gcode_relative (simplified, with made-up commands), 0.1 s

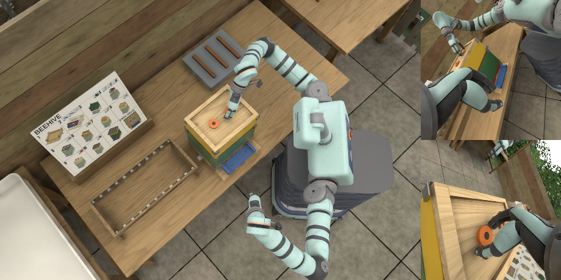R 536 -96 304, 21 -6 -97, 25 97 0, 54, tips 13 5 104, 18 72 105, 3 72 105. L 427 297 288, 0 0 -100, -12 99 0, 26, tips 12 -20 104, 17 -58 106, 3 -59 106. Base. Camera 568 552 1740, 3 -33 -94, -100 -6 -1

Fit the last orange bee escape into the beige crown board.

T1 G91 G1 X0.0 Y0.0 Z0.0 A0.0 B0.0 C0.0 S57.8
